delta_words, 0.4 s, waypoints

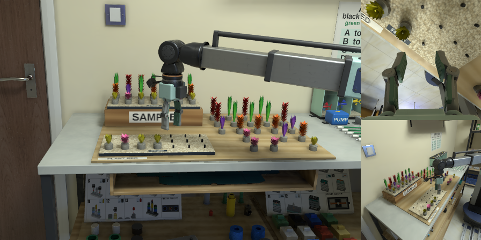R -19 338 1081, 0 100 0, 62 0 78, 48. Base. Camera 445, 1 29 96, 100 -3 0

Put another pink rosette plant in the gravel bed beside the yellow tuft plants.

R right 161 down 9 away 18 tipaway 0 B500500500
